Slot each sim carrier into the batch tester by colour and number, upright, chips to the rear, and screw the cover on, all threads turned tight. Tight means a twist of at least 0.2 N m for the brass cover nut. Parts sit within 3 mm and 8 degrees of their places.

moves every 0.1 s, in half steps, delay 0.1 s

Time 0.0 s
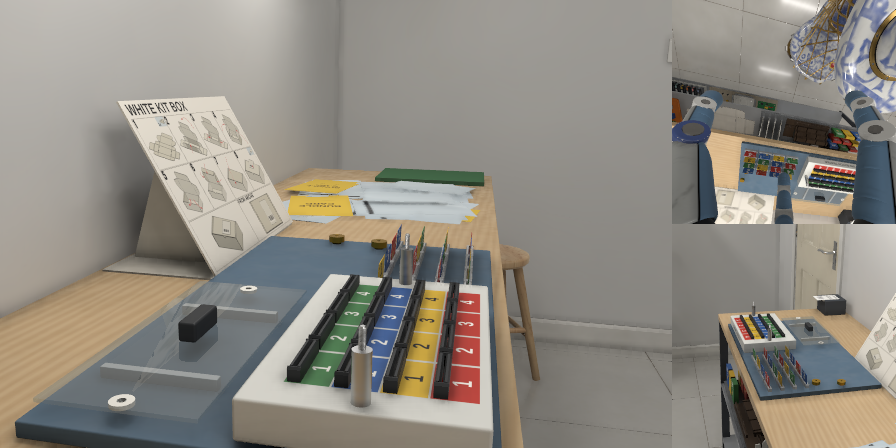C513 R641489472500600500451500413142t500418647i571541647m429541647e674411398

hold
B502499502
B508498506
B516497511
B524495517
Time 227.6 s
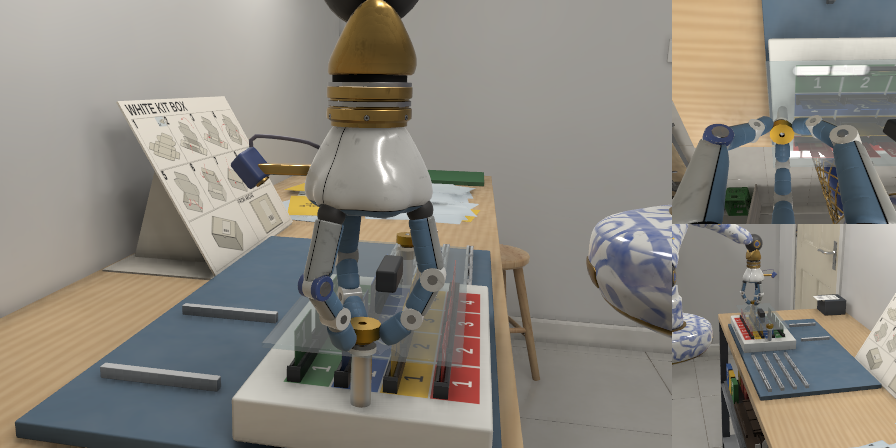C513 R505545364499600501561499580025t500477646i517510645m483508645e579450371

R502500501498388499500i501500500m499501500
R500498500498386499500e489484524
R499498498498384499500
R501498498500386500500
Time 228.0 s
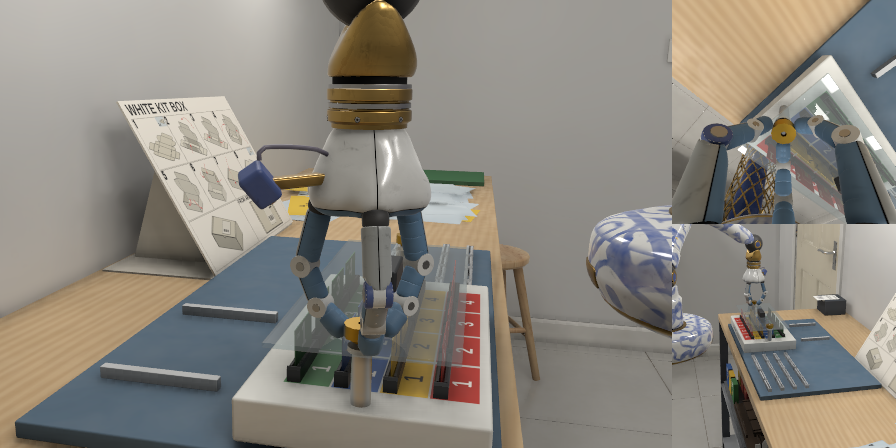C513 R505545365500600501479499598028t500477646i519512646m482509646e577446377

R500498500500386500500i500498499
R500498500498386499500
R501498498498386499500i499497499
R500498500498384499500
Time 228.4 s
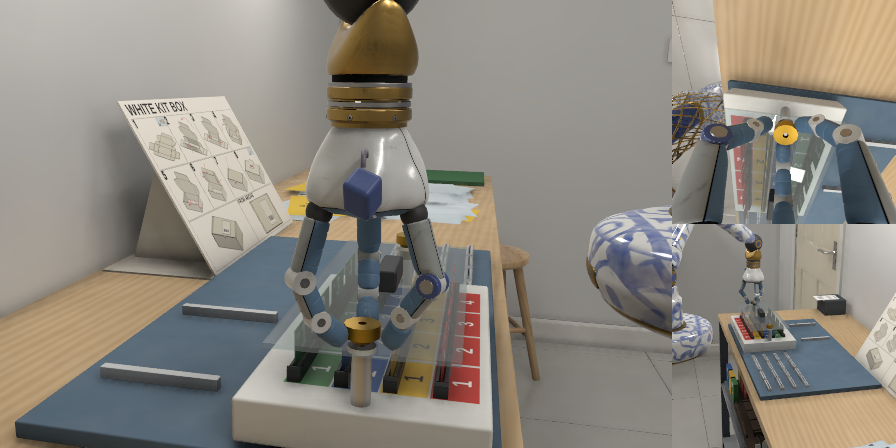C513 R505545364500600501411499546028t500477646i520511645m482509646e573442383

R500498500498386499500i498498499e487490523
R500498500500386500500
R500500500500386500500i498498499
R500498500498386499500i499499500
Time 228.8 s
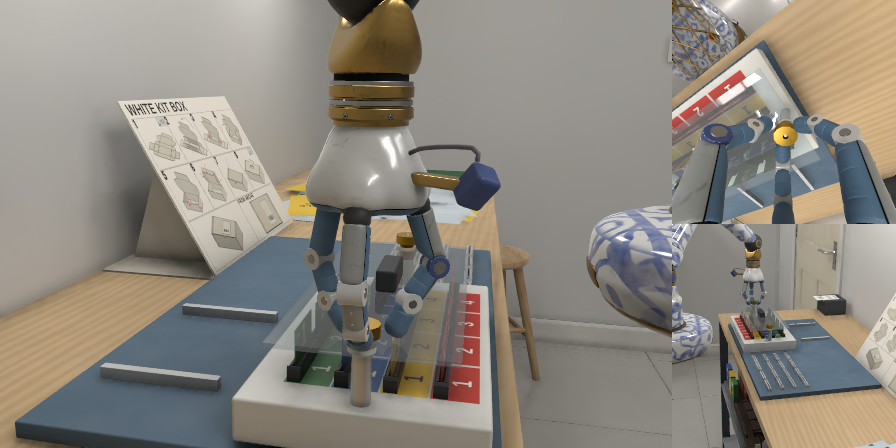C513 R505545364499600502408500461028t500477646i519510645m481509646e570440389

R500498500498386499500i499500500
R500498500500386500500
R500500500500386500500i500501500m502500499
R500500500500386500500
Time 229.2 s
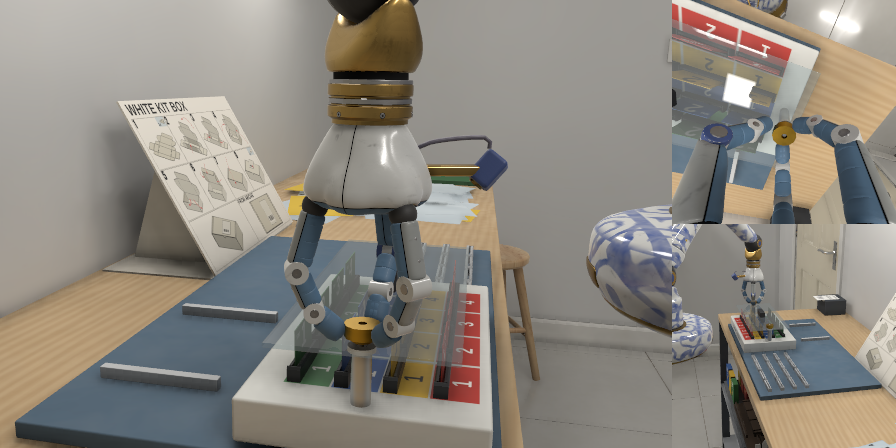C513 R505545364499600501471501404028t500477646i518510645m480509646e567438396

R500498500500386500500m503500499e487500521
R500498500500386500500
R500498500500386500500
R499498502500386500500
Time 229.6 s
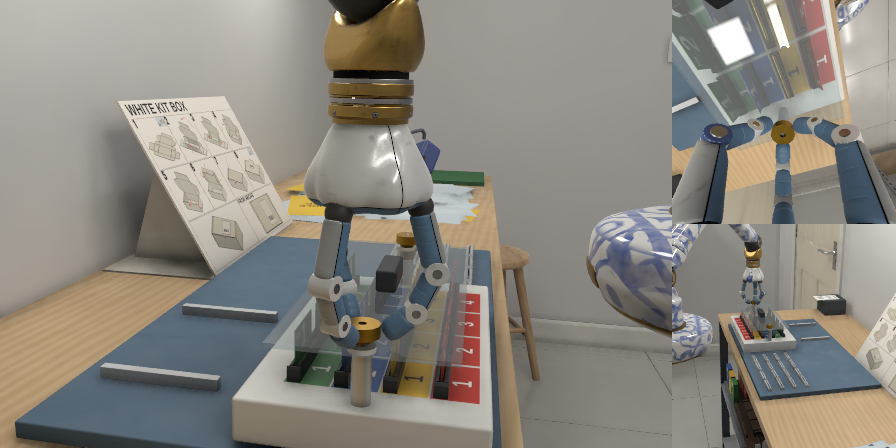C513 R505545364499600501555501416028t500477646i518510645m481509645e563438401

R499498502500386500500m502500499
R500500500500390500500m501500500
R502500501501410498500m500499500
R501500502500436500500m500499500e495502509
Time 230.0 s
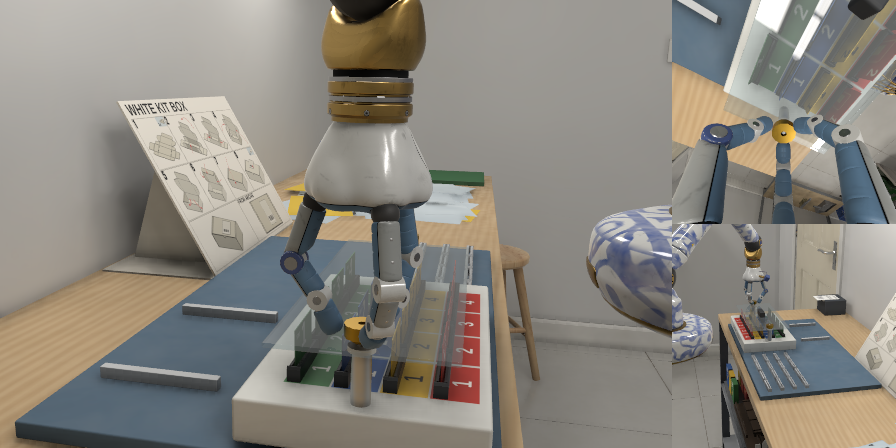C513 R505545364499600501599501485027t500477646i518510645m482510645e559439407

R500500500500466500500
Rm500501500
hold
hold
Rt500501501i501501502m501501501
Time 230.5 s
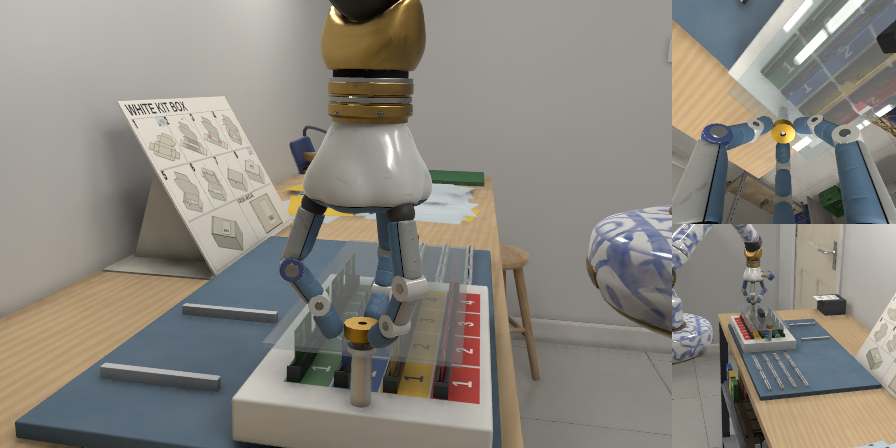C513 R505545364500600501600500507028t500477646i518510645m482510645e559439409

Rt500503501i499500502m502500501
Rt500504500
R500500500500504500500t500505500i496498500m503498500
R500500500500524500500t500503498i496498498m503498498
R500500500500550500500t500509496i489493494m511494494
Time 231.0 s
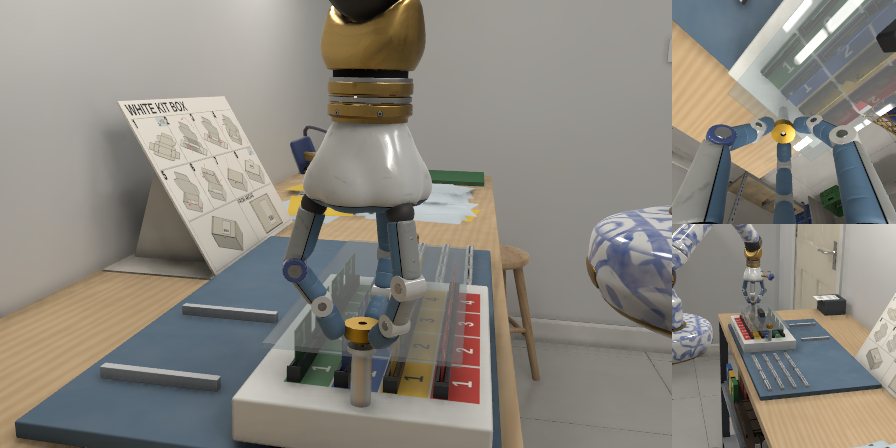C513 R505545364500600501600500506025t500479647i518511647m483510647e559439408

R502502501500580500500t500514492i482490489m517489489
R502500501500602500500t500515493i481490489m518488489
R500500500500612500500
R500500500500614500500m516488490
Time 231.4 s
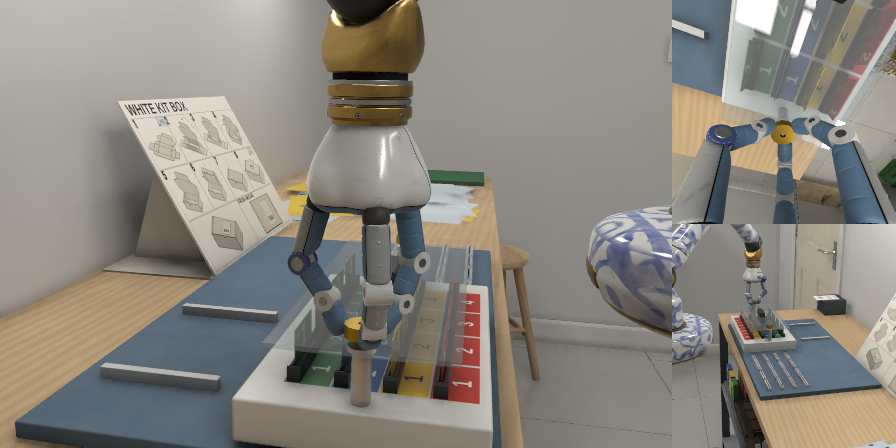C513 R505546364500600501587501451021t500481646i516509645m485510645e561439405

R501500502500614500500
R501500502502614501500e520498468
R501500502502614501500
R502502501500616500500
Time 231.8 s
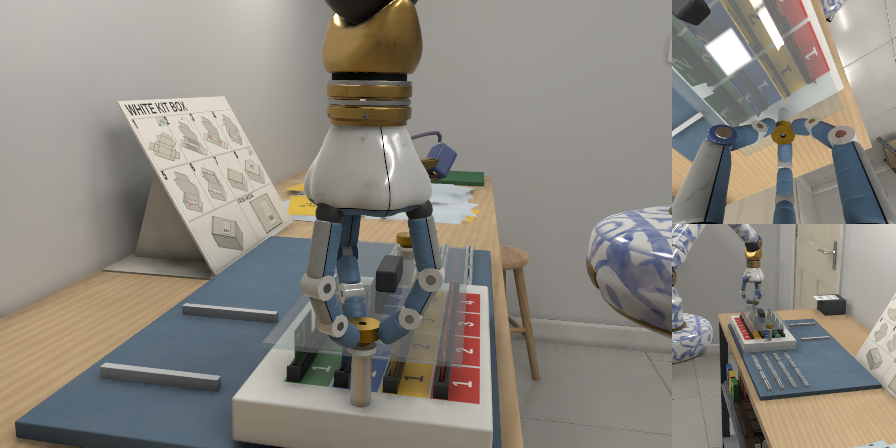C513 R505546364499600501518501402021t500481646i515510645m485510645e564438399

R501502502500616500500
R503502503500614500500
R503502503500614500500i484490491m516486490
R503502503501614498500e517508465
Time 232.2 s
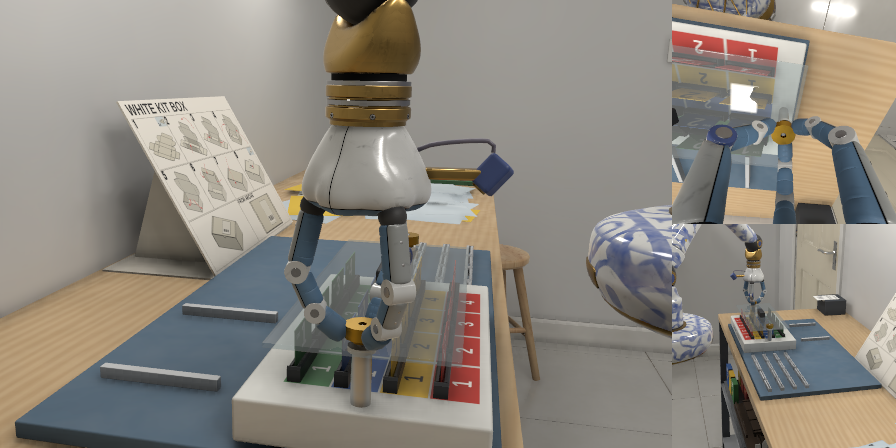C513 R505545364499600501436500423021t500481645i515510645m485510645e568439394

R504504501501614498500
R504504501502616499500
R504504501502616499500
R506504502502614501500
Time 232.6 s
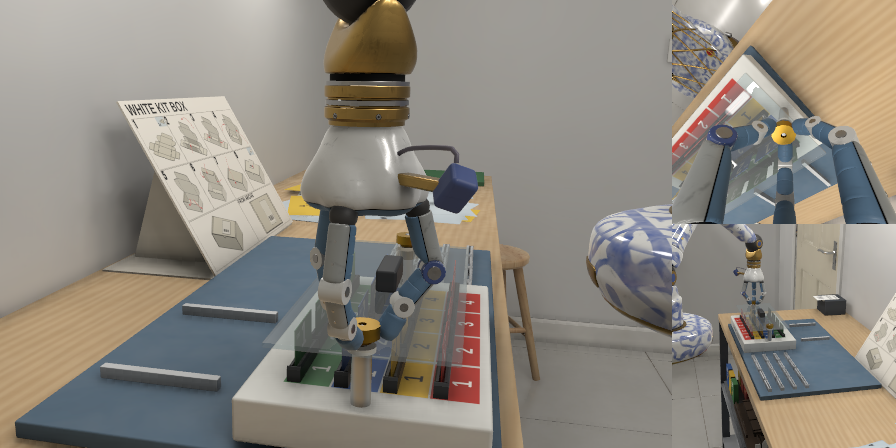C513 R504545364499600501400499501021t500482645i516510645m485510645e571441387

R506504502500614500500
R504506501500614500500
R504506501502614499500i482490490m514485490e516520467
R504506501502614499500
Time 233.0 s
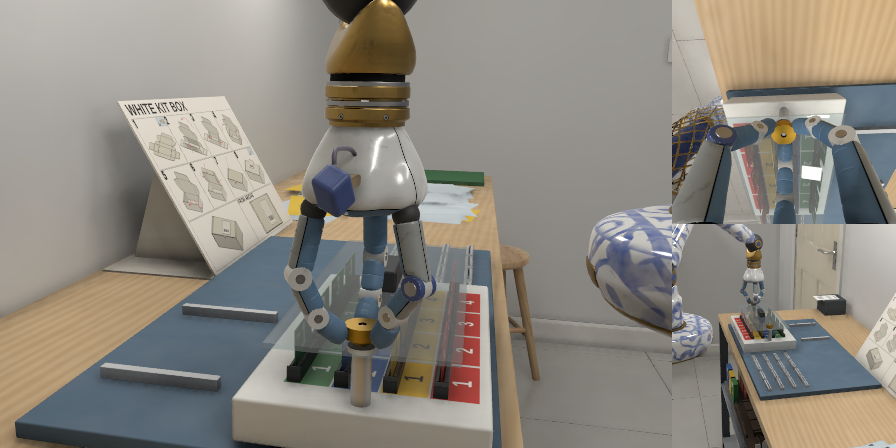C513 R504545364499600501428499570021t500481646i516509645m486510645e574443381

R504506501501614498500
R504506501500614500500
R504508501502616499500e516526467
R504506501502612499500i483492491e514530467
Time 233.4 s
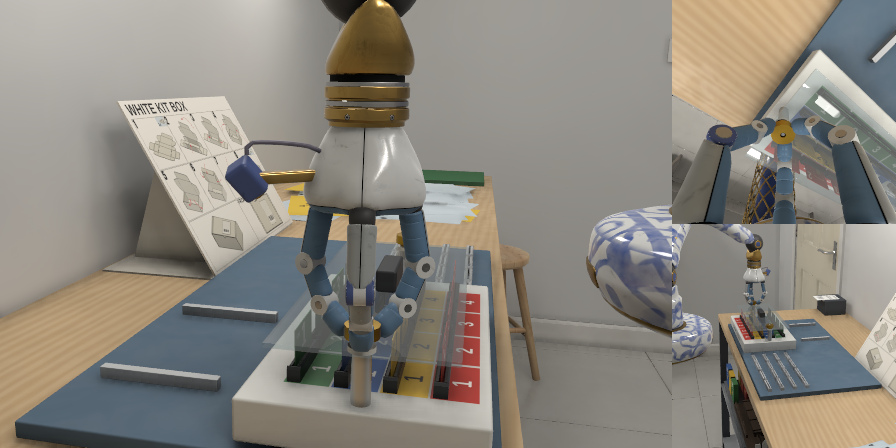C513 R505545364499600500518500598021t500481646i516509645m485509645e577447375

R502506501502590499500
R502508501502564499500
R502506501501534498500
hold
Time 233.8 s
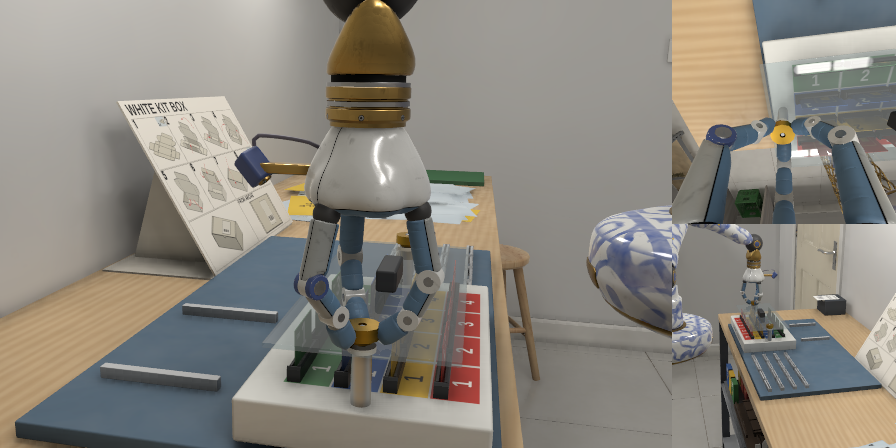C513 R505545364499600501577500564021t500480646i515509645m485509645e580451370

hold
Rt500511495i488494494m511490493
R502504501500494500500t500504498i496498498m504496498
R502504501500474500500t500499500i501500500m499500500
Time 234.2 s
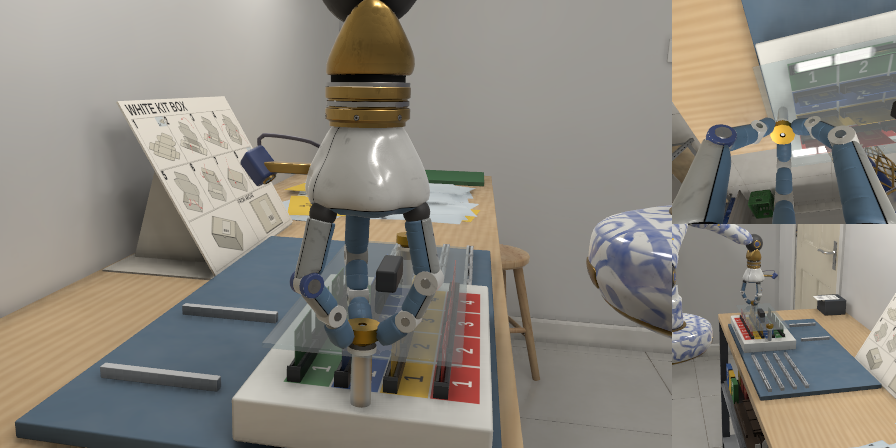C513 R505545364499600501580500560021t500480646i515509645m485509645e580451370

R502504501501450498500t500499500i501501500m499501500
R502504501501420498500t500498500i501501500m499501500
R502502501500394500500t500498500i502501500m498502500
R502500501500386500500m499501500e489482522
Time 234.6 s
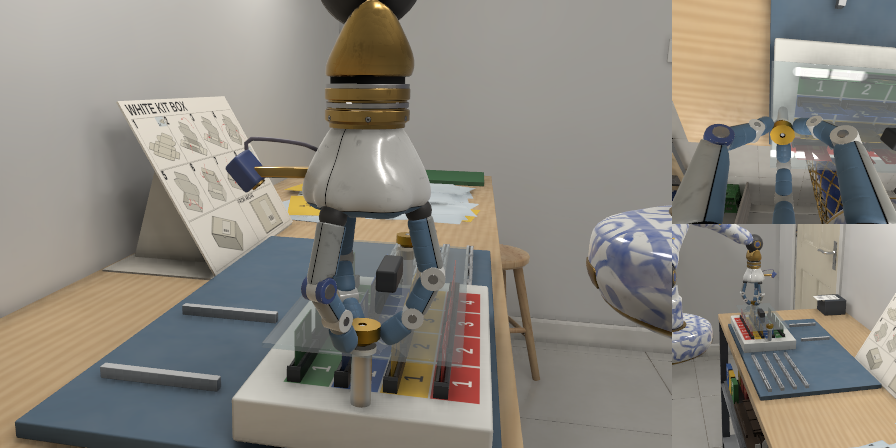C513 R505545364500600501553499585026t500477646i517511646m483509645e578449373

R500498500498384499500
R500498500498384499500
R500498500498386499500t500501500
R500498500498386499500
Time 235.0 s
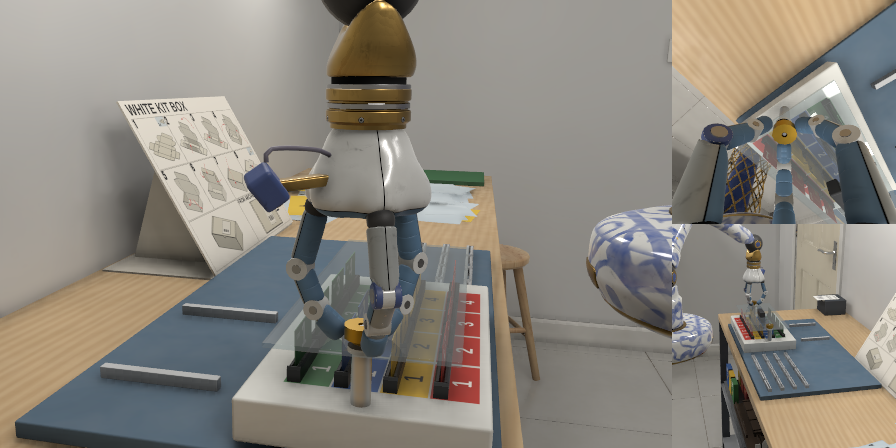C513 R505545364500600501479499598029t500476646i519512646m482510645e576445378

R500500500498386499500e489488524
R500498500500386500500i499498499
R501498498500386500500
R500498500498386499500
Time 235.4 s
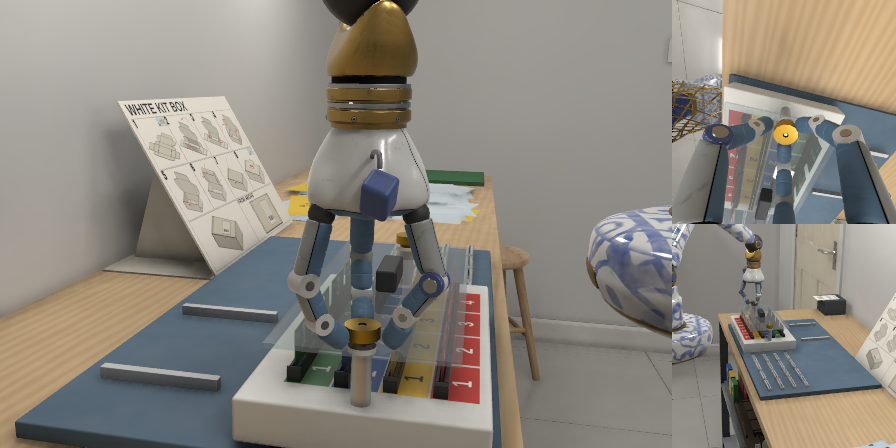C513 R505545364500600502407499537028t500477646i519512646m482510645e573442384

R500498500498386499500
R500500500500386500500
R500498500500386500500i499500500
R500498500498386499500e487494523
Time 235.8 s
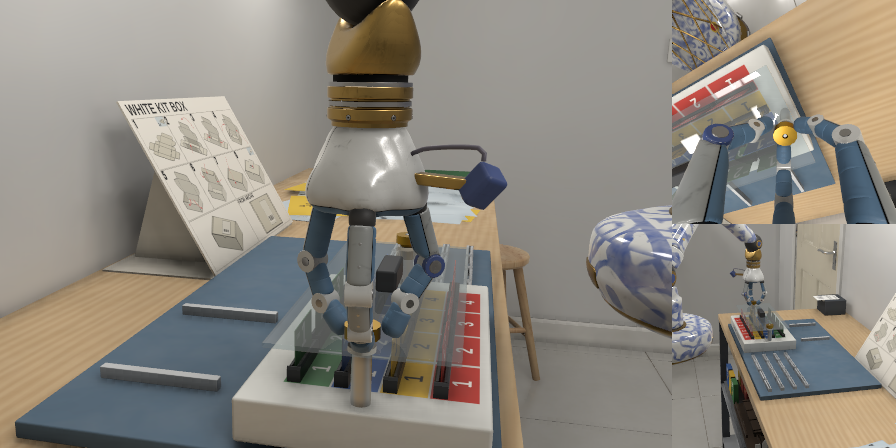C513 R505546364499600502412500452028t500477646i519511645m481510646e569440391

R502498501498386499500
R500500500500386500500
R500500500500386500500
R501498498500386500500m502500499
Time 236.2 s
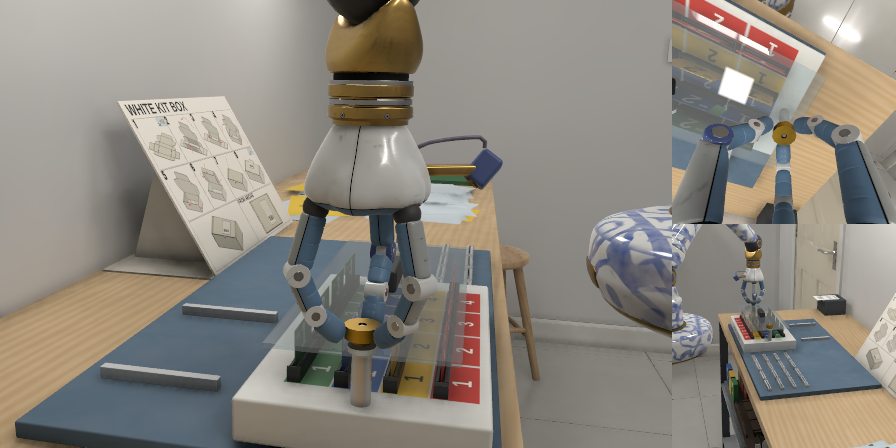C513 R505545364499600501470501404028t500477646i518511645m480510646e566438396

R500498500500386500500
R499498502500386500500
R499498502500386500500e487502523
R500498500500386500500
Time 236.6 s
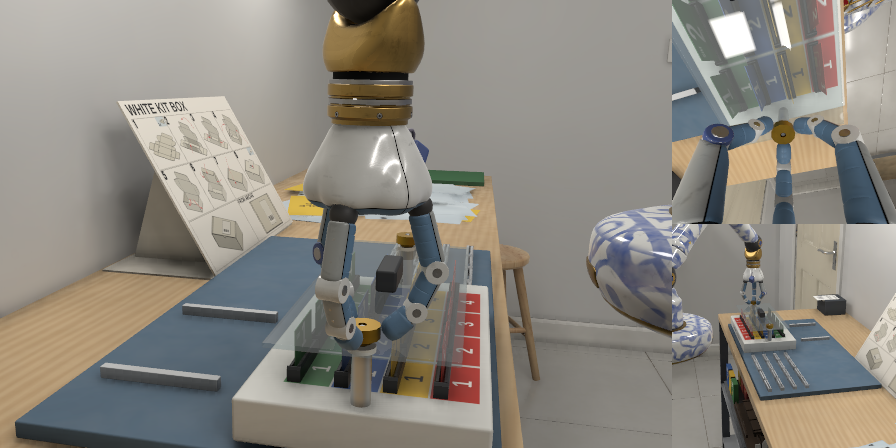C513 R505546364499600501563501423027t500477646i518511645m481511645e562438403

R500500500500390500500
R499500502500410500500
R502500501500436500500
R502500501500466500500
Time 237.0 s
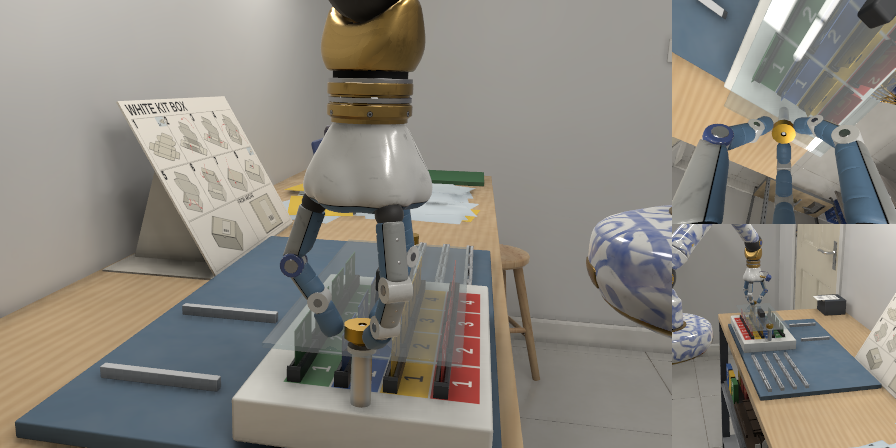C513 R505545364499600501600501492027t500477646i518511645m482510645e559439408

hold
hold
Rt500499500i502501501m498501501
Rt500502501i501500502m499500502
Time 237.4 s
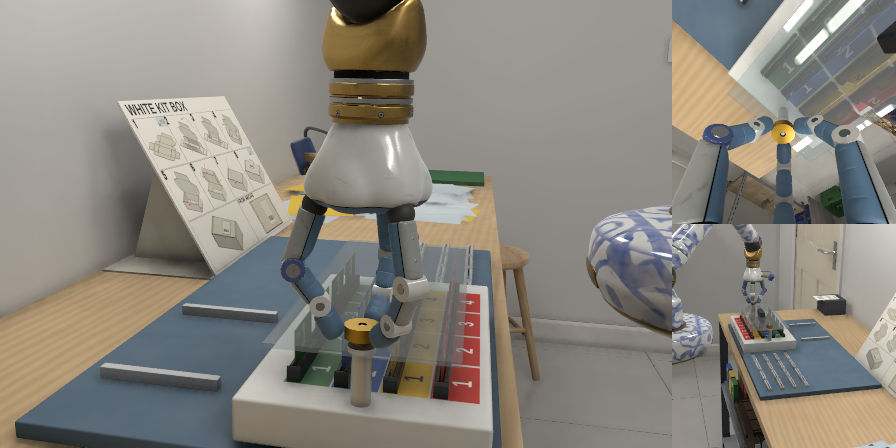C513 R505546364499600501600501507028t500477646i519511645m481511645e559439409

Rt500504500i499499501m501499501
R500500500i497498501m503499501
Rt500501500i496497500m504498500
R500500500500504500500t500504498i496497498m504498498
R500500500500524500500t500509496i491495495m509494495
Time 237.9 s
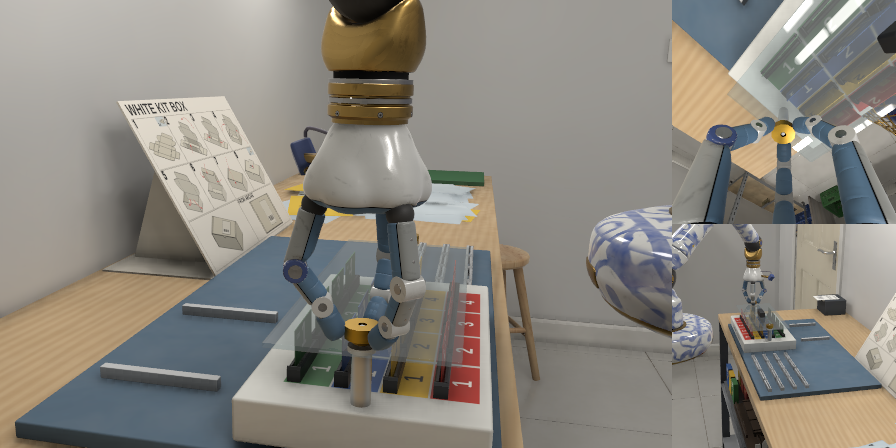C513 R505546364499600501600501506025t500479647i517510647m483510647e558439409

R500500500500550500500t500512494i487493492m513492492
R500500500500580500500t500512495i486493493
R502500499500602500500i486493493m513491493
R502500501500612500500t500513495i485492492m514490492e518496468
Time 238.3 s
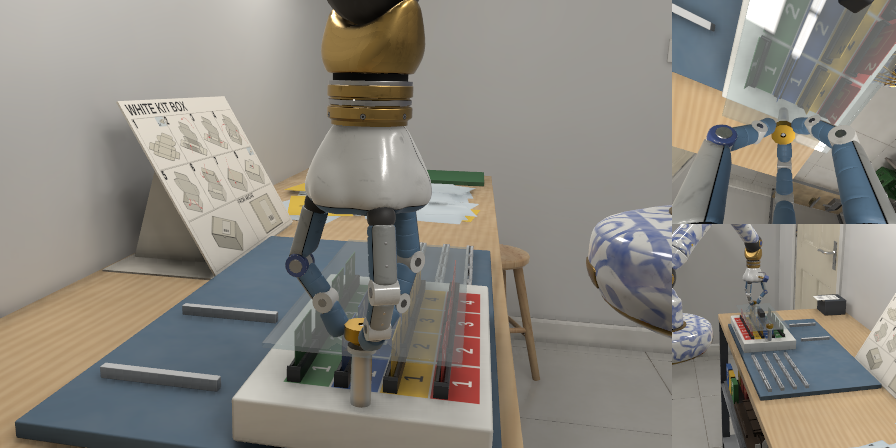C513 R505546364499600501595501470022t500481646i516509646m484510646e560439407

R500500500500614500500t500514493i483491490m516489490
R500500500500614500500t500515493i483491490m517489490
R502500501500614500500
R502500501500614500500t500514493m517488490
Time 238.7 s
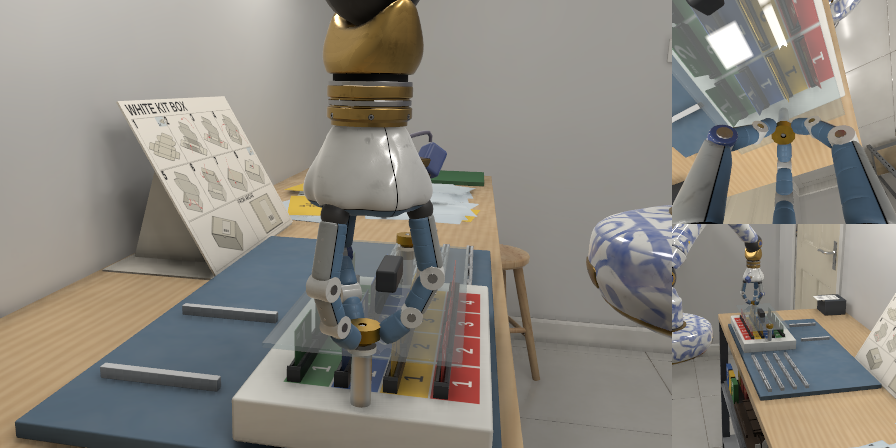C513 R505546364499600501528501404021t500482646i516509645m484510646e563438401

R502502501500614500500
R502502501500614500500e516504467
R501502502501614498500
R501502502501616498500
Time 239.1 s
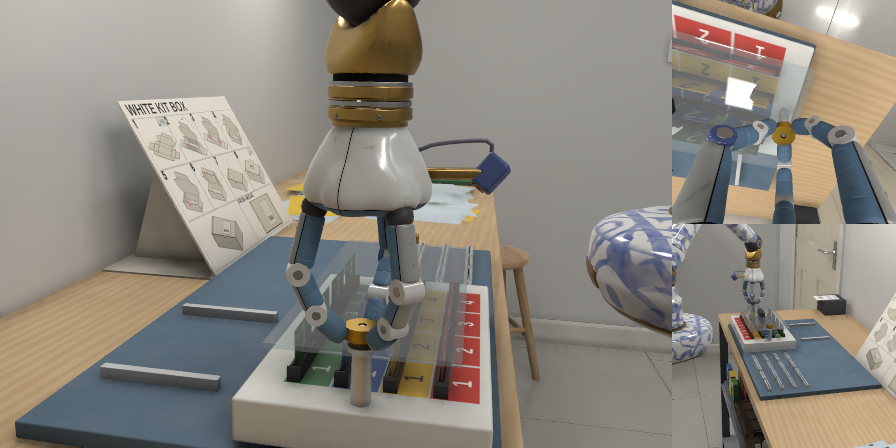C513 R505546364499600501445500417021t500482645i516509645m484510646e567439394

R501502502502614501500
R503504503502614501500
R503504503500614500500e516512469
R503504503501614498500t500513494i482491490m516486489
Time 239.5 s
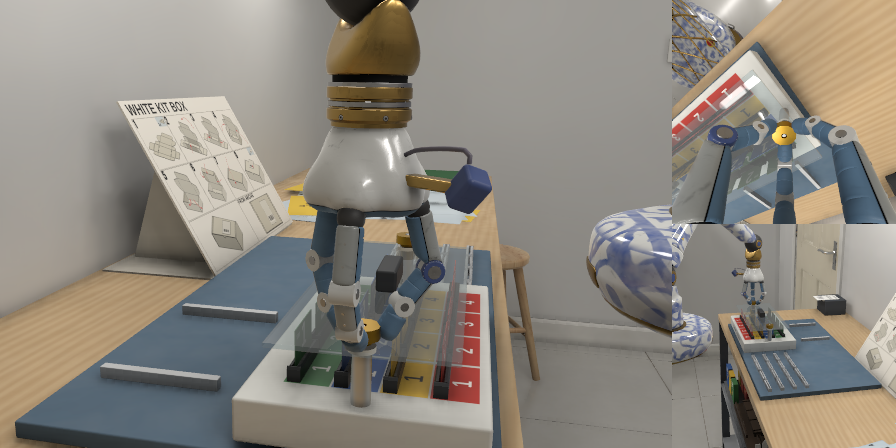C513 R505545364499600501401499489021t500482645i516510645m484511646e570440389

R503504503501614498500
R503504503502616499500
R503504503502614499500
R503506503502614501500e516518467
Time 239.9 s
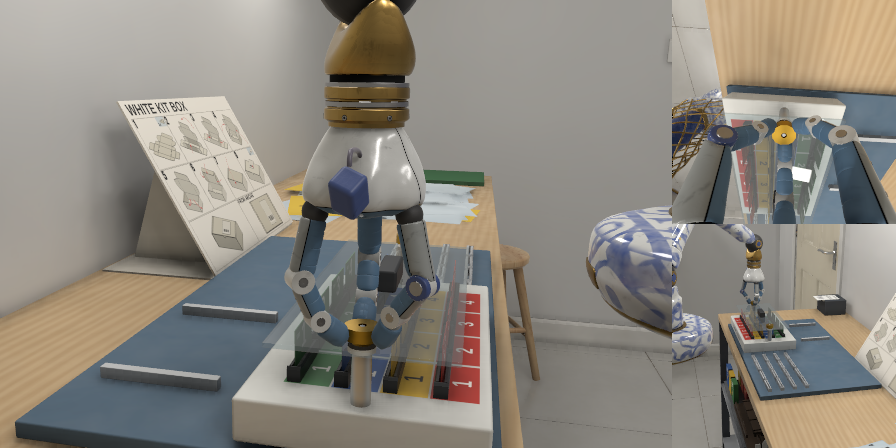C513 R504545364499600501429499570021t500482645i516510646m485510645e573443382

R503506503502614501500
R506506502502614499500
R504506501501616498500
R503506503501614498500
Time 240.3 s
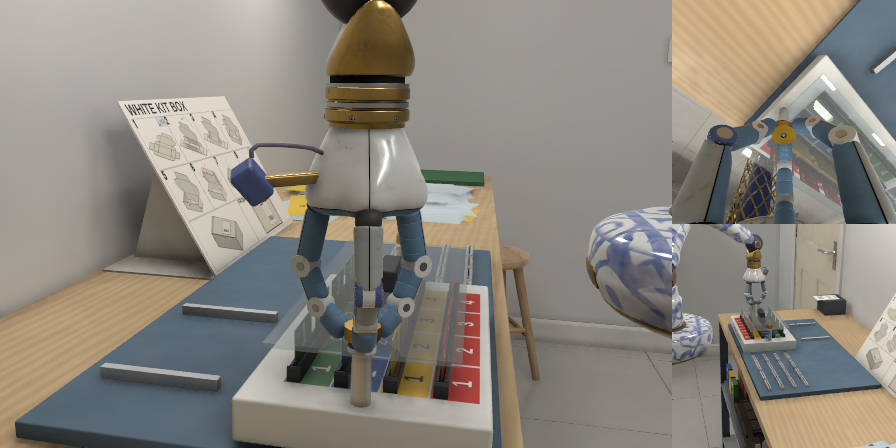C513 R504545364499600501508499600021t500482646i516509645m485510645e577446376

R503506503502610499500e514526469
R504506501502590499500m515487490
R504508501502564499500
R504506501501534498500
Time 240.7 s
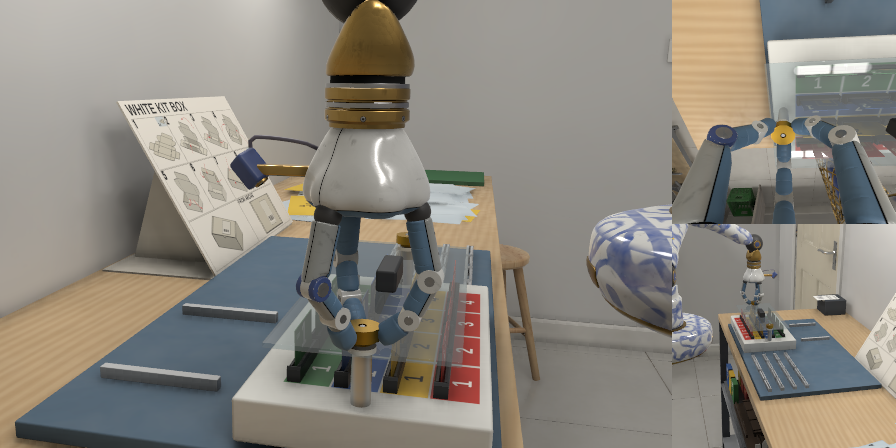C513 R505545364499600501573500568021t500481646i516509645m484509645e579451371

R504506501501512498500
hold
hold
Rt500511495i487494493m511491493
R502504501500494500500t500504498i495498498m504497498
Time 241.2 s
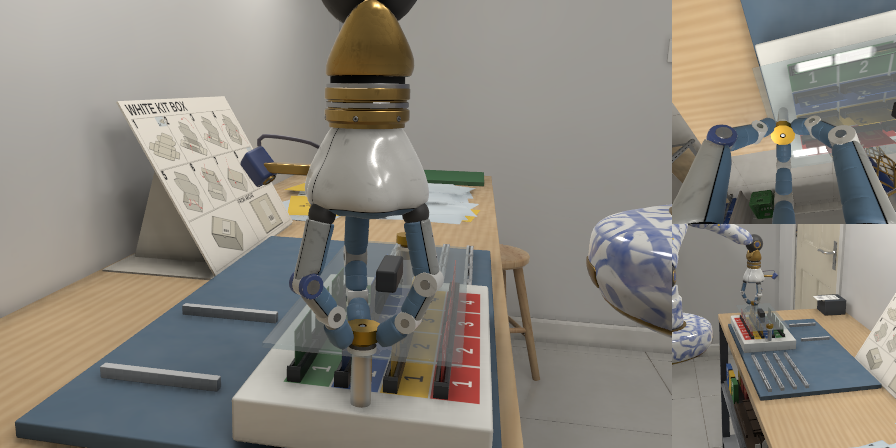C513 R505545364499600501580500560021t500481646i516509645m484509645e580451370

R502504501500474500500t500499500i501500500m499500500
R504504501501448498500t500499500i501501500m499500500
R504504501501418498500t500498500i502501500m499501500
R502502501500394500500t500499500i502501500m498502500
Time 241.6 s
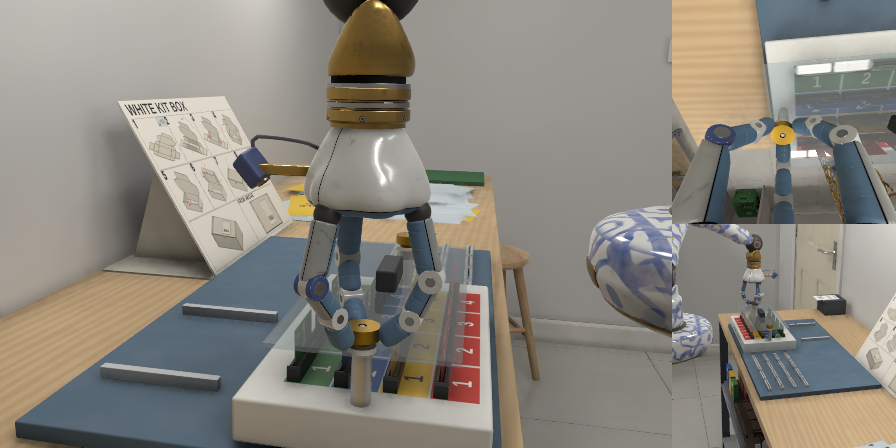C513 R505545364499600501567500574025t500479646i517510645m483509645e579450371

R502500501500384500500e489482522
R500498500500384500500t500499500m499501500
R500498500498386499500
R500498500498386499500
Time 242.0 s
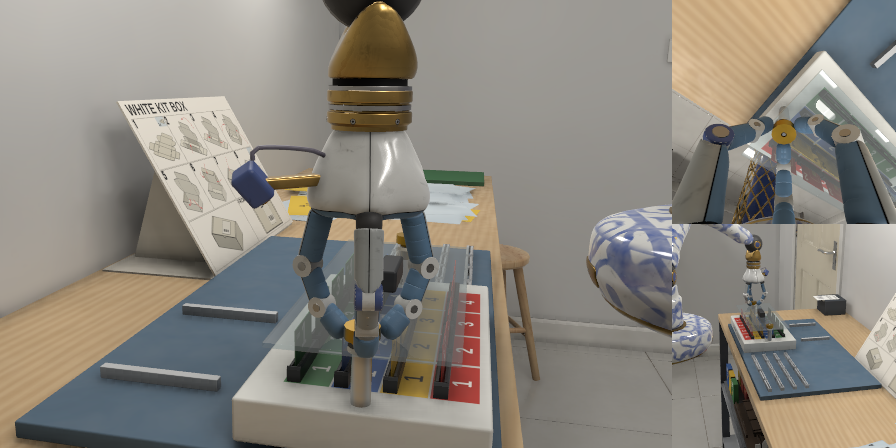C513 R505546364499600502490498599029t500477646i519511646m481511645e577446376

R502500501500386500500
R500498500500384500500e489488524
R501498498498386499500
R500498500498386499500
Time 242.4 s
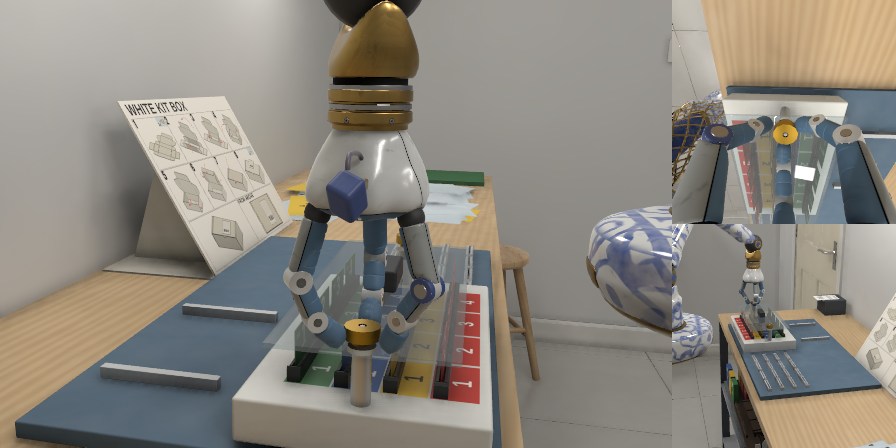C513 R505546364499600501417499556030t500477646i520512646m481511645e574442382

R499498502500386500500m499500500
R500498500500386500500
R500500500500386500500i501500500m499501500
R500498500500386500500t500499500i501501501m499501501e487496523
